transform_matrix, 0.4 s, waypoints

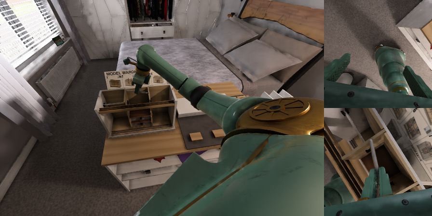R 573 -318 1062, 26 20 -94, 59 -80 0, 7. L 390 269 1133, 0 0 -100, 0 -100 0, 110. Base. Head -43 46. Camera 94 -55 1482, 51 -47 -72, -68 -73 0
right matrix: 0.761 0.594 0.262 0.573 0.561 -0.804 0.197 -0.318 0.327 -0.003 -0.945 1.062; gripper: 0.007
left matrix: 1.000 -0.001 0.002 0.390 -0.001 -1.000 -0.002 0.269 0.002 0.002 -1.000 1.133; gripper: 0.110
base: 0.000 0.000 0.000
head: -0.749 0.806

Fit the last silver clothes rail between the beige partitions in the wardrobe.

right matrix: 0.737 0.628 0.251 0.572 0.593 -0.778 0.208 -0.320 0.326 -0.005 -0.945 1.036; gripper: 0.000
head: -0.747 0.807
